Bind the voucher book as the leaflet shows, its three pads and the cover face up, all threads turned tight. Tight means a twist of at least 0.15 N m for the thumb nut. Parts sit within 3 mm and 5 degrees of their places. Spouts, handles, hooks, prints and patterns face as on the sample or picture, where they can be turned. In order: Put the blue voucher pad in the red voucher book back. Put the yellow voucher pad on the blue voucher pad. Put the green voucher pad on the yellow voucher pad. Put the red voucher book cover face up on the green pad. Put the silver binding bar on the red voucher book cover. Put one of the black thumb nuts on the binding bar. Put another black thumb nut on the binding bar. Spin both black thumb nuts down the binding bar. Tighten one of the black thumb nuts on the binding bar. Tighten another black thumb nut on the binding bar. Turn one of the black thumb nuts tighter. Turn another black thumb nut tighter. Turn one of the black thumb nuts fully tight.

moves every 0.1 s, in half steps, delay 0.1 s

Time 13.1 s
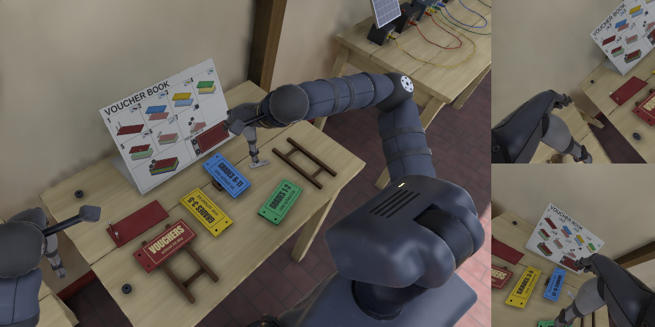C550 R512653392500600500442500582096t515488623i521606624m504606625r487607622l472604602e596622410 L423662324500600500558500419096t515512623i521394624m504394625r487393622l472396602e438662241

hold
B504500494
B513500480
R500502504 B523499464
L499504513 B527499458
L500502512 B522499466
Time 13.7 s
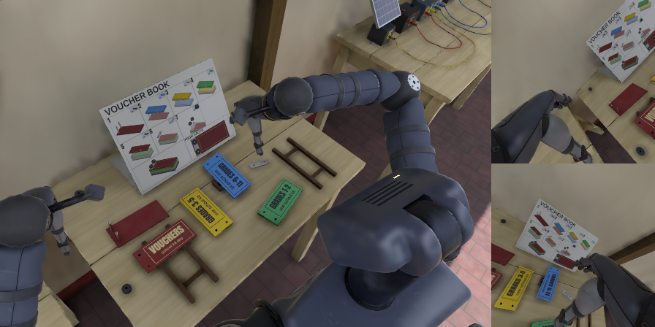C550 R517653404500600500450500586096t515488623i521606624m504606625r487607622l472604602e603622414 L422662345500600500550500414096t515512623i521394624m504394625r488393622l472396602e429662260

B511500484
L502494485
R501492483
hold
hold
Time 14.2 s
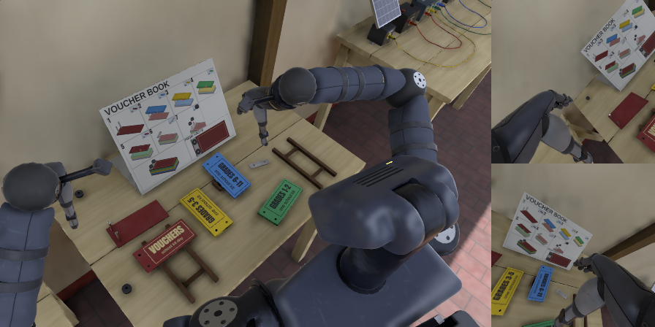C550 R519653407500600500452500588096t515488623i521606624m504606625r487607622l472604602e605622416 L422661350500600500548500412096t515512623i521394624m504394625r487393622l472396602e427662267

hold
hold
hold
hold
R500500500
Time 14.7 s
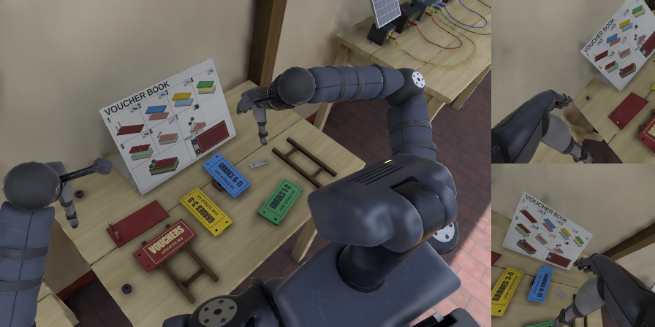C550 R519653408500600500452500588096t515488623i521606624m504606625r487607622l472604602e605622416 L422661351500600500548500412096t515512623i521394624m504394625r488393622l472396602e427662266

R502500503 Lt500497501i500503501m500503500r500503500l500502501
R510500505 L509502506503504501500t500496501i500505501m500505500r500505500l500503502
R521498511 L517504513504508500500t500495501m500505500r500505500
R542494521 L530510526507514500500t500495501i500505500m500505500r500505500
R561494533 L543516539513520501500t500495501i500502500m500501500r500504500l500503502
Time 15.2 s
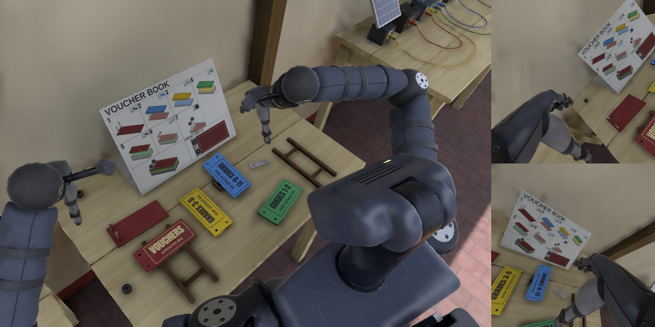C550 R522653409500600500452500588096t515488623i521606624m504606625r487607622l472604602e607623416 L425662353500600502544502410093t515507624i521400625m504399625r488398622l472398604e427663267

R576494542 L555520551515526502500t500484502i500508501m500504500
R586494548 L563522555518530503500t500496501i500502501m500501500
R589498548 L564524557518532503500t500488501i500507501m500505500
R586504548 L564526557517532504500t500507498i500497499m500501500
R580506545 L563530560515532502500
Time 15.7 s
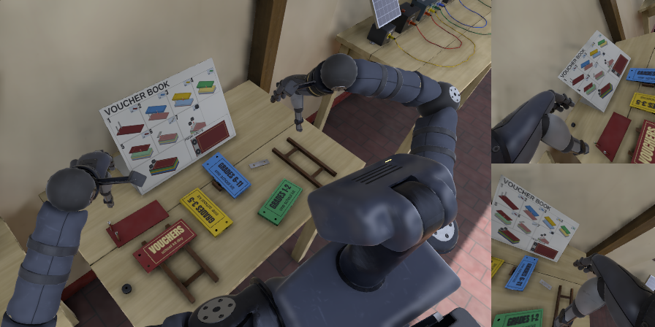C550 R546652423500600500452500588096t515488623i521606624m504606625r487607622l472604602e634630413 L442669369500598519516518403075t515495626i521407626m504404625r488402622l472401605e428672274

R569506539 L564534561512532500500
R550506528 L565536563509532499500m500499500
R532504518 L565538563509532499500
R515500509 L565542563508534497500t500501500
L565542563508534497500
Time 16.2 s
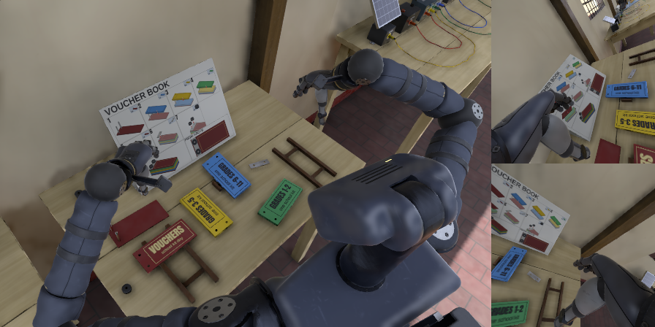C550 R559653429500600500452500588096t515488623i521606624m504606625r487607622l472604602e646635409 L460679387508596526486527405086t515504624i521402625m504403625r488402622l472401605e432684289

R500500500 L566542565509534499500
L568542564507532500500
L567544562504532500500
L565546563504532500500
L562552562502532499500
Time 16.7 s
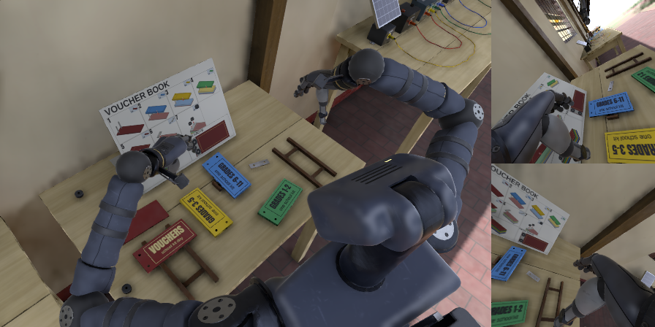C550 R559653430500600500452500588096t515488623i521606624m504606625r487607622l472604602e646635409 L479691404517595527457532415087t515504624i521402625m504403625r488402622l472401605e440693306

L561556561497532499500
L560556559496530500500
L559556557496530500500
L554558553496528500500
L546558547496524500500
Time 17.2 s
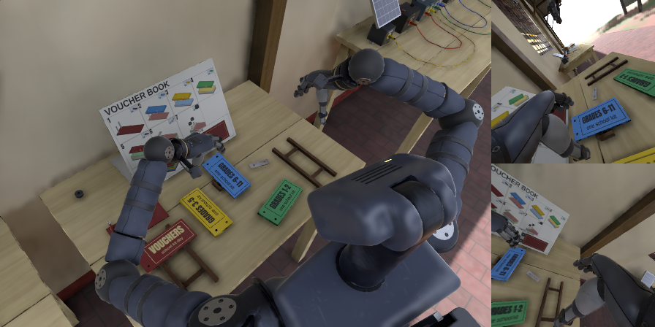C550 R559653430500600500452500588096t515488623i521606624m504606625r487607622l472604602e646635409 L496707420524596517435529430087t515504624i521402625m504403625r488402622l472401605e451697325

L533556534497516499500
L522548520499510498500
L510536508
L502524503
L500512500500500500500
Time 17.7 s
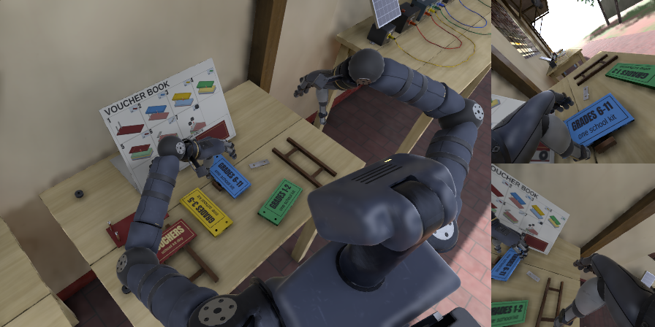C550 R559653430500600500452500588096t515488623i521606624m504606625r487607622l472604602e646635409 L501718425526596513429528436087t515504624i521402625m504403625r488402622l472401605e458698331

hold
hold
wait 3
L497498499
hold
hold
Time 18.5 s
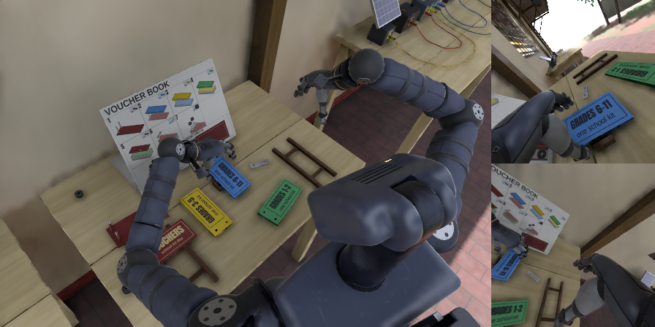C550 R559653430500600500452500588096t515488623i521606624m504606625r487607622l472604602e646635409 L501719425526596513429528436087t515504624i521402625m504403625r488402622l472401605e458699330

hold
L503508501499500503500
L505514504498500504500
L506520506
L505524504498500501500t500495500i500505500m500504500r500504500l500501501
L504522502498500501500t500494500i500506500m500505500r500505500l500502501
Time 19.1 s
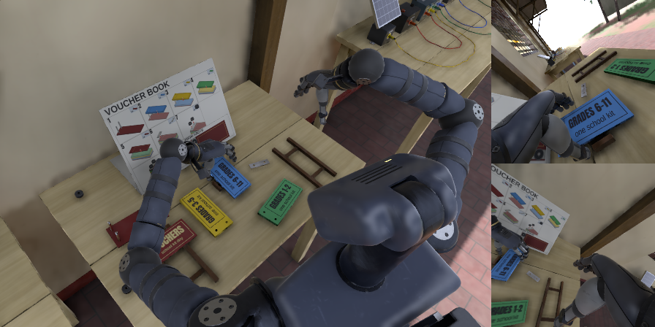C550 R559653430500600500452500588096t515488623i521606624m504606625r487607622l472604602e646635409 L502723426524596511428525435085t515503624i521404625m504403625r488402622l472401605e459700331

L504514502t500494500i500506500m500505500r500505500l500503501
Lt500494500i500506500m500505500r500505500l500505502
Lt500494500i500506500m500505500r500505500l500505502
L500504500502500499500t500494500i500506500m500505500r500505500l500506501
Lt500499500i500501500m500505500r500505500l500505501
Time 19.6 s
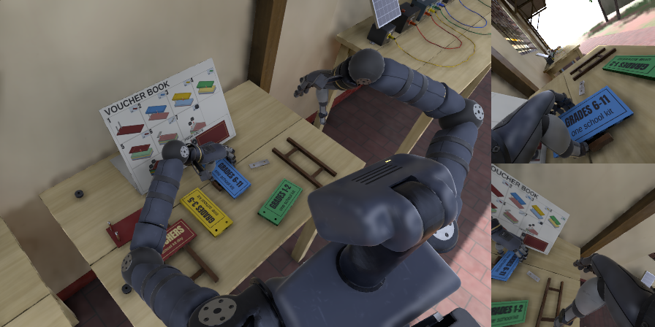C550 R559653429500600500452500588096t515488623i521606624m504606625r487607622l472604602e646635409 L502725426524596511428525435070t515497624i521412625m504411625r488411622l473411609e460700331

L500504500503500498500m500505500r500505500l500503500
Lt500494501i500503501m500501500r500506500l499501499
L500504500501500497500t500483500i500508500m500502500r500501500l499499498
Lt501474499i500512500m500504500r500502500
Lt501472498i500512499m500505499
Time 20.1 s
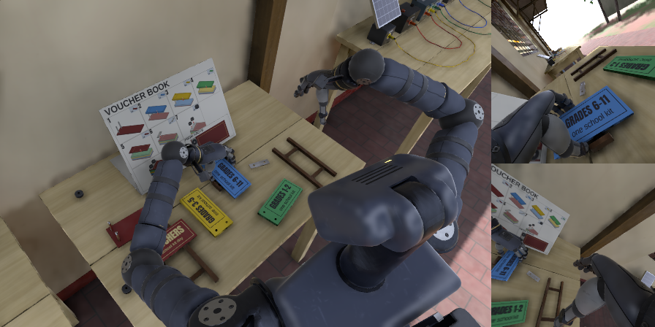C550 R559653429500600500452500588096t515488623i521606624m504606625r487607622l472604602e646635409 L502725426525596512428527436067t516496624i521414626m504413626r488413622l473417610e460700331

Li500513499m500506499
hold
hold
L500498500497500502500r500503500
L501488502494500506500
L502470503490500511500
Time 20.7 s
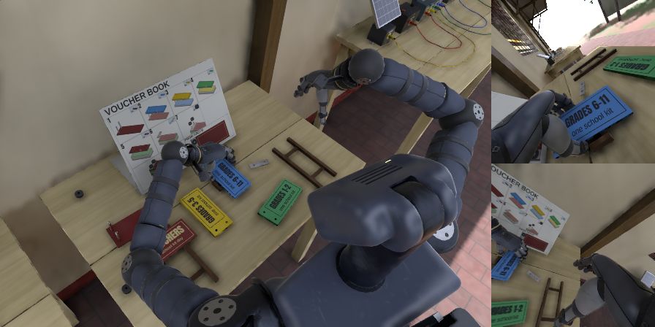C550 R559653429500600500452500588096t515488623i521606624m504606625r487607622l472604602e646635409 L502725426524596511428525435067t516495624i521413625m504413625r488413622l472416609e460700331

L503458501483498515500
L498452497483496518500
L490454492485490517500
L479464482487482513500
L467474473491476508500t499474497
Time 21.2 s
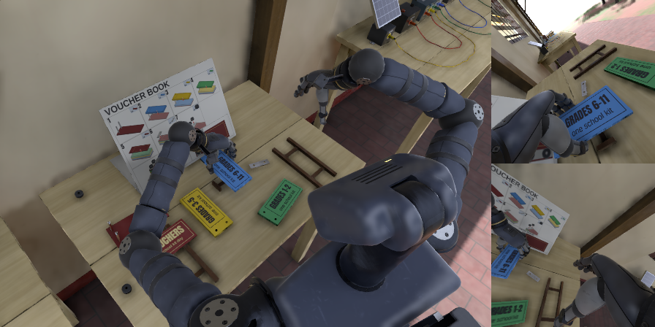C550 R559653430500600500452500588096t515488623i521606624m504606625r487607622l472604602e646635409 L501715425510599499428507430067t516495624i521413625m504413625r487413622l472416609e458691338

L459482464495470503500
L453488459498464501500
L450490458501464502500
L453490459501464502500
L453490459500464500500
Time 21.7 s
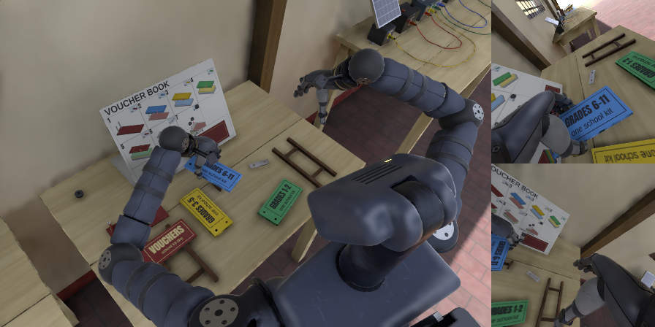C550 R558653430500600500452500588096t515488623i521606624m504606625r487607622l472604602e646635409 L490710416507600497452501412066t515494624i521413625m504413625r487413622l472416609e449691328

L453490459498464501500
L453490459498464501500
L453490459500462500500
L452496457500462500500
L451498460501464502500
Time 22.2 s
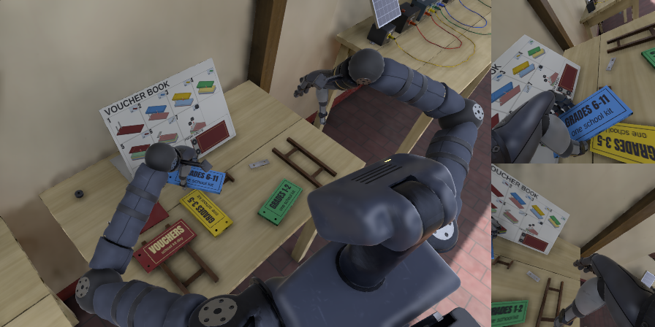C550 R559653430500600500452500588096t515488623i521606624m504606625r487607622l472604602e646635409 L477707405507600500485501401066t515494624i521413625m504412625r487413622l472416609e441692313

L451502460500464500500
L453506459500464500500
L453508459500464500500
L453508459500464500500t501475498
L452510457500464500500
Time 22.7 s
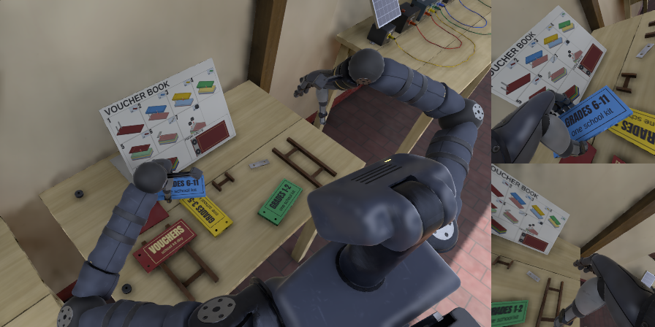C550 R559653430500600500452500588096t515488623i521606624m504606625r487607622l472604602e646635409 L462708393506600504523502403066t515494624i521413625m504412625r487413622l472416609e436692297

L452510457499464498500
L451508460499464498500
L452508461500464500500e491488459
L458508463500466500500
L463506467502470499500
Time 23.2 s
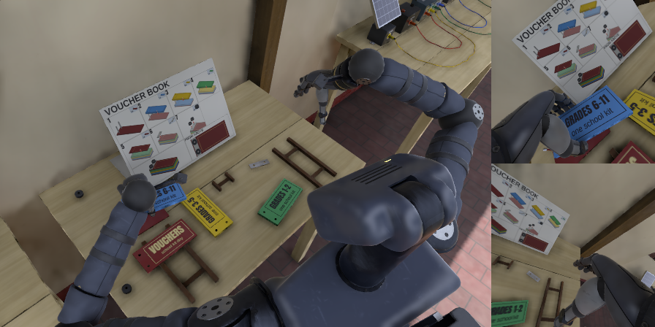C550 R558653430500600500452500588096t515488623i521606624m504606625r487607622l472604602e646635409 L449711382506600506555502416067t515494624i521413625m504413625r487413622l472416609e434690285

L474506476499480498500
L483504485499488498500
R500500500 L491502494500494500500
hold
hold
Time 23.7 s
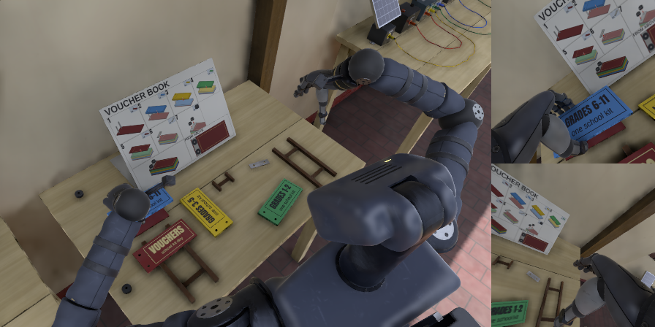C550 R558653430500600500452500588096t515488623i521606624m504606625r487607622l472604602e646635409 L443712377506600507566501425067t515494624i521413625m504413625r487413622l472416609e434689281

hold
hold
hold
L503500501
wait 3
L494500494
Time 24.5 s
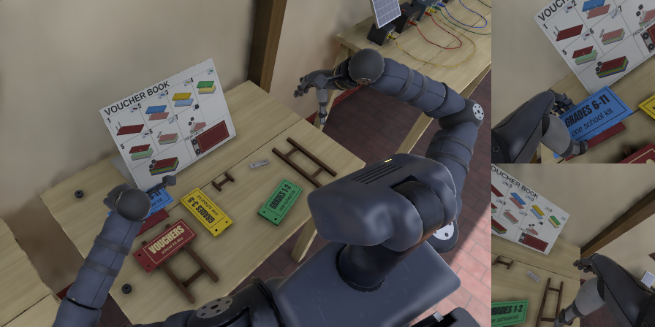C550 R558653429500600500452500588096t515488623i521606624m504606625r487607622l472604602e646635409 L444712377505600507566502425067t515494624i521413625m504413625r487413622l472416609e434690281

L488502489i499514499r501504500
L484504486
L483506485
L489506490
L495506496
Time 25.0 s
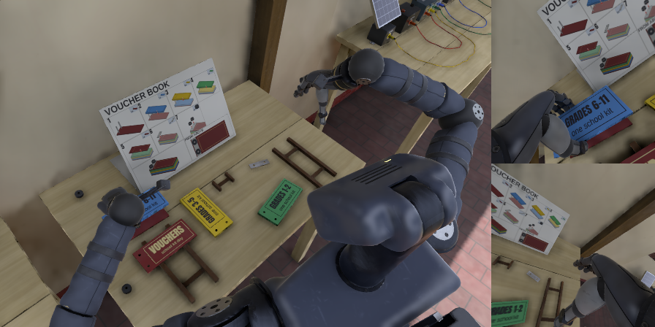C550 R558653429500600500452500588096t515488623i521606624m504606625r487607622l472604602e646635409 L440713374505600507566502425066t515494624i521413625m504413625r488413622l472416609e433688276

L500506500
L500504500
L500504500
L500504500
L500506500
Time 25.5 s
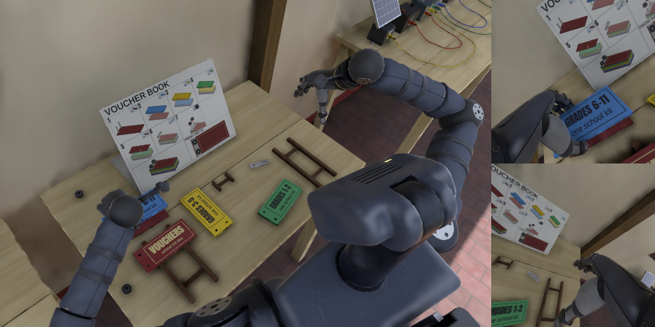C550 R558653429500600500452500588096t515488623i521606624m504606625r487607622l472604602e646635409 L440715374505600507566502425066t515494624i521413625m504413625r488413622l472416609e434688276

L500508500
L502508499
L502506499
L500504500
L499504503
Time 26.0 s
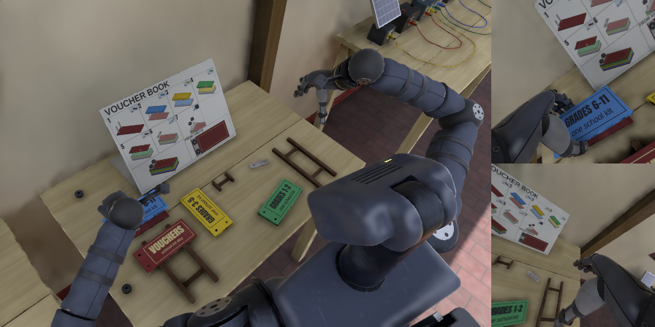C550 R558653429500600500452500588096t515488623i521606624m504606625r487607622l472604602e646635409 L440717374505600507566502425066t515494624i521413625m504413625r488413622l472416609e434688275

L501502502
L503502498
hold
L500502500
L498502501
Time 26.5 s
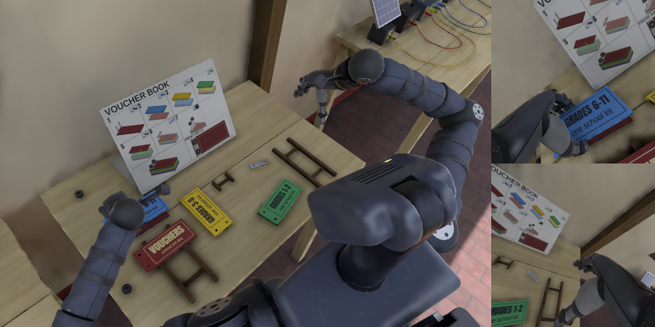C550 R558653429500600500452500588096t515488623i521606624m504606625r487607622l472604602e646635409 L440717374505600507566502425066t515494624i521413625m504413625r488413622l472416609e434689275

hold
hold
hold
L500504500
L500512500
L500518500499500498500
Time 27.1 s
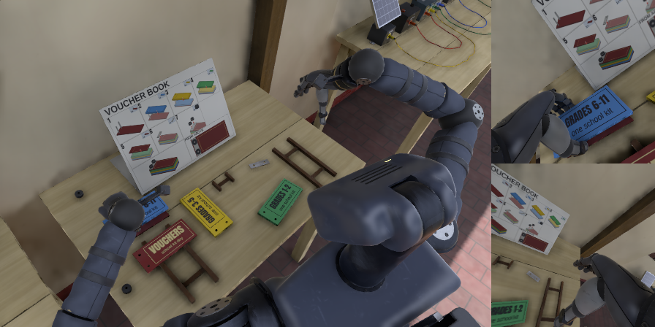C550 R558653429500600500452500588096t515488623i521606624m504606625r487607622l472604602e646635409 L440719374505600507566502425066t515494624i521413625m504413625r488413622l472416609e434689275

L500522500497500499500
L502524499497502499500
L502524499
L500522500
L500520500497500499500t500481499i500511500m501505500r500503500
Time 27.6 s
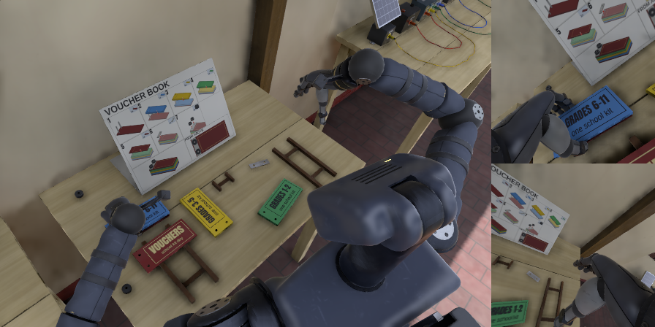C550 R558653429500600500452500588096t515488623i521606624m504606625r487607622l472604602e646635409 L440725374506600505565500424066t515494624i521413625m504413625r488413622l472416609e436691275

L500514500t500494500i500504500m500502500r500501500
L500508500t500501500i500499500m500499500r500499500l500499500
Lt500502500i500498500m500498500r500498500l500497500
Lt500502500i500496500m500496500r500496500
Lt500503500i500496500m500495500r500495500l500496500
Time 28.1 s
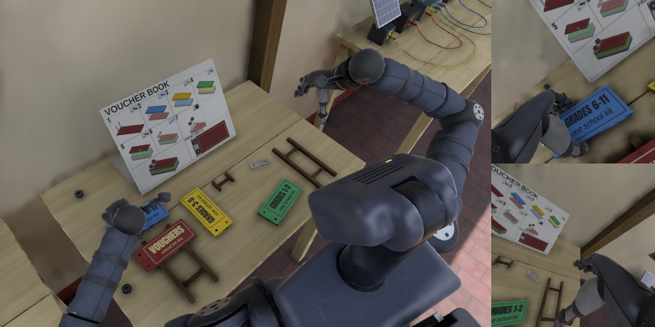C550 R559653429500600500452500588096t515488623i521606624m504606625r487607622l472604602e646635409 L440727374506600504565499424071t515497624i521411625m504411625r488411622l472414609e436692275

Lt500506500i500493500m500490500r500493500l500491498
Lt500505500m500490500
Li500497500m500490500
Ll500498499
Lt500499500
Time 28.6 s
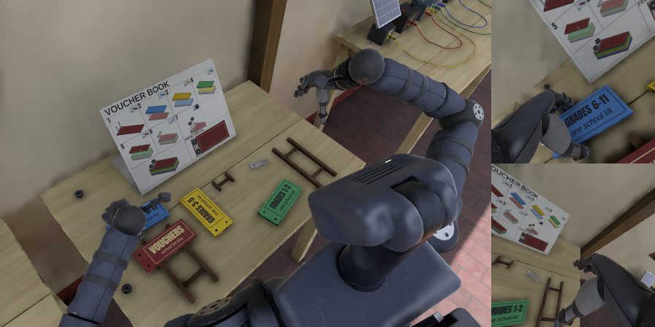C550 R559653429500600500452500588096t515488623i521606624m504606625r487607622l472604602e646635409 L440727374506600504565499424086t515503624i521404625m504401625r488404622l472404607e436692275

L500500500t500499500
L500494500m500499501l500498499
L500484500
L500468500m500504500
L500454500500502500500m500505500
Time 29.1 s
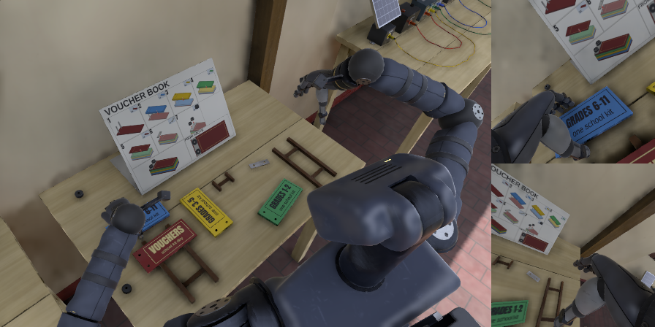C550 R558653429500600500452500588096t515488623i521606624m504606625r487607622l472604602e646635409 L440724374506600504565499424085t515502624i521404625m504400626r488404622l473405607e435691275

L506448501500504500500
L511450503500508500500t500502500i500498500m500499500r500498500l499496498
L520460506500516500500m500498500
L529470508500524500500r500498500
L537480510500532500500
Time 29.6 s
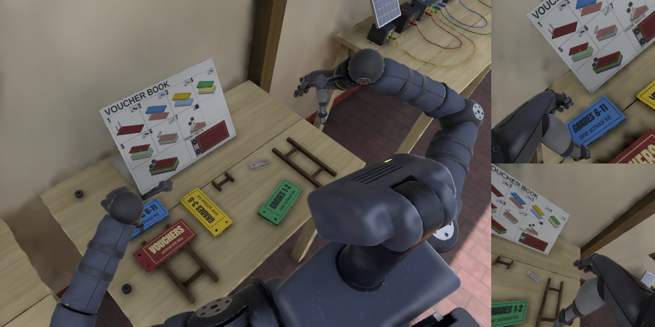C550 R558653429500600500452500588096t515488623i521606624m504606625r487607622l472604602e646635409 L444713375507600503558499419087t515504624i521402625m504402625r488402622l473405607e433688278

L543486513501536502500
L546490514501536502500
L545490512500536500500
L545490512502536499500
L543490513502536499500
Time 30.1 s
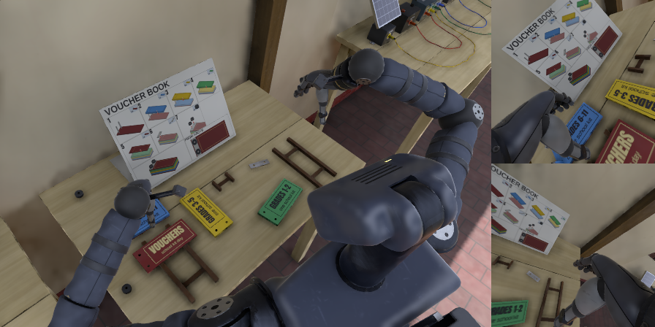C550 R558653429500600500452500588096t515488623i521606624m504606625r487607622l472604602e646635409 L455709378506600502528500404087t515504624i521402625m504402625r488402622l473405607e433688282

L543492513500538500500
L546494514499538498500
L546496514499536498500
L545500512502536499500
L545504512502536499500
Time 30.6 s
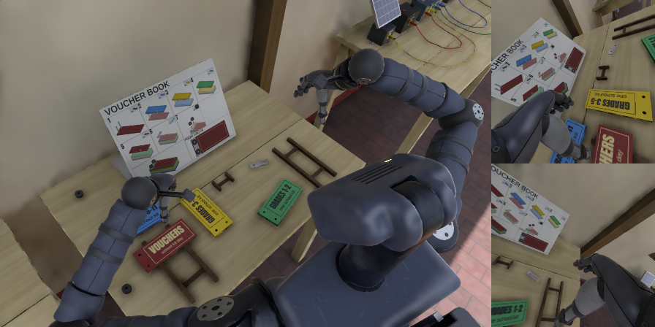C550 R559653430500600500452500588096t515488623i521606624m504606625r487607622l472604602e646635409 L469708382507600499489500401087t515504624i521402625m504402625r488402622l473405607e434689290

L545506512502536499500
L543508513502536499500
L543508513499536498500
L545508512499536498500
L545510512501536497500
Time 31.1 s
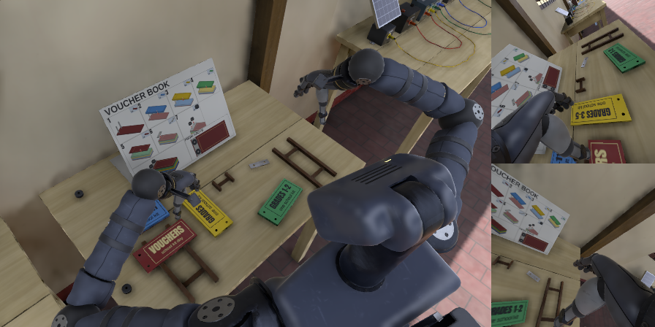C550 R558653429500600500452500588096t515488623i521606624m504606625r487607622l472604602e646635409 L481710385507600497456500410087t515504624i521402625m504402625r488402622l473405607e437692298

L545510512502536499500
L542512511502534499500
L535518511501530497500
L529528508501524497500
L518536506500514500500
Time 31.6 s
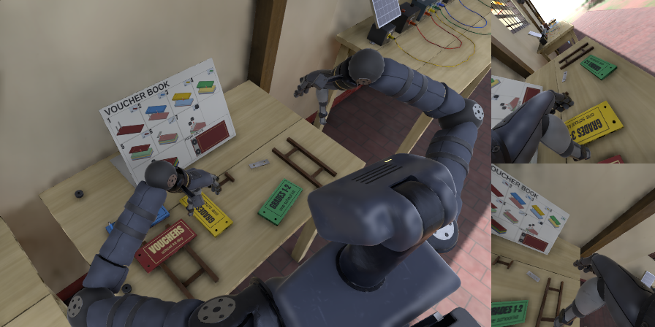C550 R559653430500600500452500588096t515488623i521606624m504606625r487607622l472604602e646635409 L491713388508600495433502426087t515504624i521402625m504402625r488402622l473405607e440694306

L510540501500506500500
L503532501
L500522500
L500510500
hold
